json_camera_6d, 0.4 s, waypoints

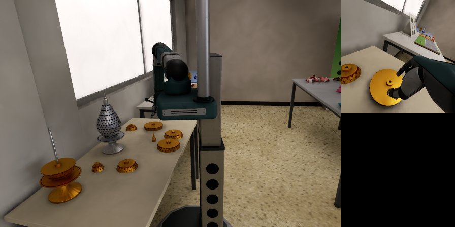R -142 12 1737, -31 87 38, 18 -34 92, 28, tips 15 17 125, 15 77 126, 7 43 74. Base. Camera 677, -6 -95 -31
{"arm": {"position": [-0.142, 0.012, 1.737], "rotation": [-0.935, -0.350, 0.050, 0.177, -0.341, 0.923], "gripper": 0.028, "thumb": [0.015, 0.017, 0.125], "index": [0.015, 0.077, 0.126], "middle": [0.007, 0.043, 0.074]}, "base": [0.000, 0.000, 0.000]}

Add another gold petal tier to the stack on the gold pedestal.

{"arm": {"position": [-0.127, 0.049, 1.786], "rotation": [-0.931, -0.358, 0.075, 0.207, -0.346, 0.915], "gripper": 0.028, "thumb": [0.015, 0.018, 0.125], "index": [0.015, 0.077, 0.126], "middle": [0.007, 0.043, 0.073]}, "base": [0.000, 0.000, 0.000]}
